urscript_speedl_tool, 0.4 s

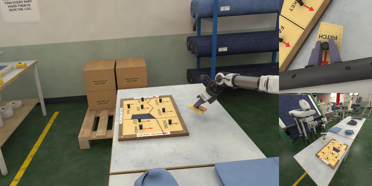R 271 566 1236, -46 77 45, 70 -1 72, 16. Base. Camera 647, -2 36 93, 100 7 0

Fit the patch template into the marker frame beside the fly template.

speedl(in_tool([0.114, -0.106, 0.098, 0.45, 0.00, -0.52]), a=5)
rq_move(255)
set_base([0.000, 0.000, 0.000])
